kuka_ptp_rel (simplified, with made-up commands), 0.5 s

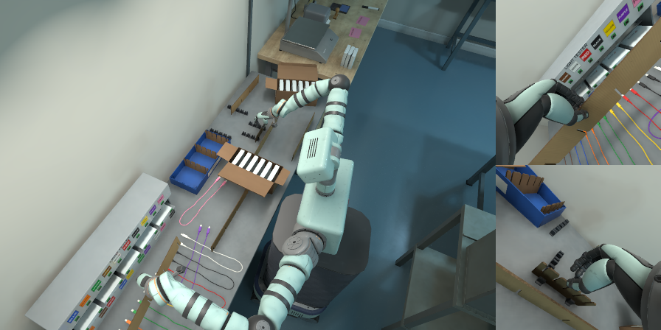R joints 18 121 -41 122 58 -26 82, 409 -475 89, 5 -1 -100, 98 -21 5, 13, tips 12 27 105, 20 52 105, 5 52 105. L joints 63 101 -47 91 120 -69 23, 516 482 243, 0 0 -100, -99 10 0, 0, tips 13 -33 104, 20 -45 105, 6 -44 105. Torso joints 236. Base. Camera 156 661 1348, 15 -56 -81, -95 -31 3

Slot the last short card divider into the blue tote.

R: PTP_REL {A1 1.02, A2 -3.18, A3 -3.15, A4 0.33, A5 -8.58, A6 -1.17, A7 6.04}
R: GRIP(13.1)
L: GRIP(0.3)
